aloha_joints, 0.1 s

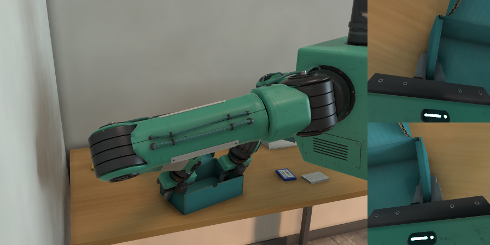R joints 71 10 -110 114 39 -97 128, 433 12 22, 48 -14 -87, -29 -96 0, 9. L joints 75 57 -113 124 30 -54 74, 500 227 22, 48 -14 -87, -28 -96 0, 10. Torso joints 666. Base. Camera -217 959 649, 63 -70 -34, -75 -66 0
[1.317, 0.990, -1.976, 2.158, 0.529, -0.942, 1.295, 0.09, 1.232, 0.177, -1.915, 1.992, 0.679, -1.686, 2.237, 0.08, 0.666, 0.000, 0.000, 0.000]

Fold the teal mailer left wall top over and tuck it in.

[1.263, 0.978, -1.974, 2.134, 0.418, -0.927, 1.346, 0.19, 1.234, 0.160, -1.941, 1.988, 0.639, -1.710, 2.254, 0.00, 0.664, 0.000, 0.000, 0.000]
